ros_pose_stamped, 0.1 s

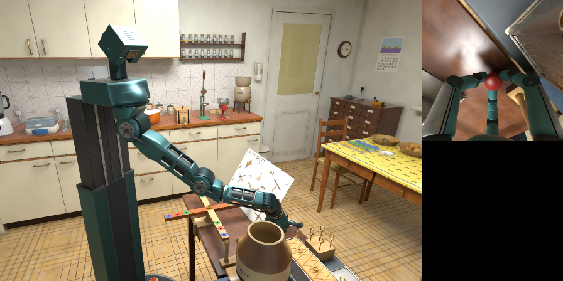R 615 222 816, 1 0 -100, -44 -90 -1, 28, tips 0 -20 152, 20 12 152, -20 11 152. Base. Camera 785 -685 1599, -44 83 -34, 88 47 0
pose: {position: {x: 0.6153, y: 0.2215, z: 0.8160}, orientation: {x: -0.974, y: 0.227, z: -0.002, w: 0.002}}
gripper: {position: 0.0276}
thumb: {thumb_x: 0.0000, thumb_y: -0.0202, thumb_z: 0.1522}
index: {index_x: 0.0202, index_y: 0.0117, index_z: 0.1520}
middle: {middle_x: -0.0198, middle_y: 0.0114, middle_z: 0.1522}
base: {forward: 0.0000, left: 0.0000, turn_left: 0.000}

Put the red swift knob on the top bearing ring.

pose: {position: {x: 0.6150, y: 0.2206, z: 0.8402}, orientation: {x: -0.974, y: 0.227, z: -0.002, w: 0.002}}
gripper: {position: 0.0127}
thumb: {thumb_x: 0.0000, thumb_y: -0.0083, thumb_z: 0.1472}
index: {index_x: 0.0042, index_y: 0.0027, index_z: 0.1440}
middle: {middle_x: -0.0043, middle_y: 0.0029, middle_z: 0.1442}
base: {forward: 0.0000, left: 0.0000, turn_left: -0.001}
